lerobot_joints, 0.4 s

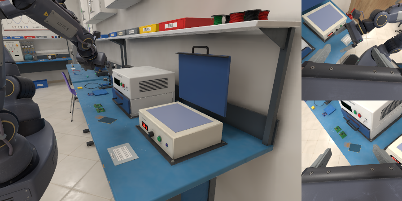R joints -42 19 -1 110 22 20 147, 401 132 1130, 32 70 -63, 82 -55 -19, 110. L joints -23 -18 -16 89 17 88 138, 325 202 1313, 28 -68 -68, -79 -57 24, 110. Torso joints 525. Camera 255 -719 1254, 41 85 -32, 89 -45 -3
{"right_j1.pos": -41.6, "right_j2.pos": 19.2, "right_j3.pos": -0.8, "right_j4.pos": 109.7, "right_j5.pos": 22.2, "right_j6.pos": 19.8, "right_j7.pos": 147.1, "right_grip.pos": 100, "left_j1.pos": -23.1, "left_j2.pos": -17.6, "left_j3.pos": -16.0, "left_j4.pos": 89.1, "left_j5.pos": 16.7, "left_j6.pos": 87.7, "left_j7.pos": 137.7, "left_grip.pos": 100, "t1.pos": 525.0}

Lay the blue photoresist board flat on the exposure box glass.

{"right_j1.pos": -50.2, "right_j2.pos": 34.3, "right_j3.pos": -4.7, "right_j4.pos": 110.1, "right_j5.pos": 25.1, "right_j6.pos": 5.5, "right_j7.pos": 153.2, "right_grip.pos": 100, "left_j1.pos": -23.1, "left_j2.pos": -17.6, "left_j3.pos": -16.1, "left_j4.pos": 89.1, "left_j5.pos": 16.8, "left_j6.pos": 87.7, "left_j7.pos": 137.6, "left_grip.pos": 100, "t1.pos": 525.0}
